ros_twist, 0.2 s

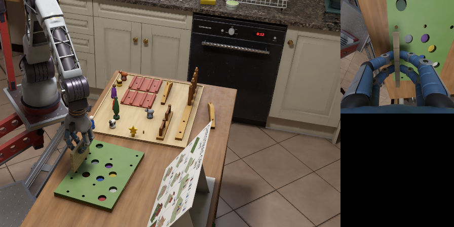R 256 -505 115, 0 0 -100, 62 -79 0, 5, tips 18 -11 146, 18 10 146, -18 10 146, -18 -10 146. Base. Camera -266 -1791 1253, 47 66 -58, 83 -55 5

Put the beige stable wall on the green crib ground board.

twist: {linear: {x: 0.002, y: 0.000, z: -0.024}, angular: {x: 0.00, y: 0.00, z: 0.00}}
gripper: {position: 0.000}
thumb: {thumb_x: 0.000, thumb_y: 0.000, thumb_z: 0.000}
index: {index_x: 0.000, index_y: 0.000, index_z: 0.000}
middle: {middle_x: 0.000, middle_y: 0.000, middle_z: 0.000}
ring: {ring_x: 0.000, ring_y: 0.000, ring_z: 0.000}
cmd_vel: {linear: {x: 0.000, y: 0.000}, angular: {z: 0.00}}
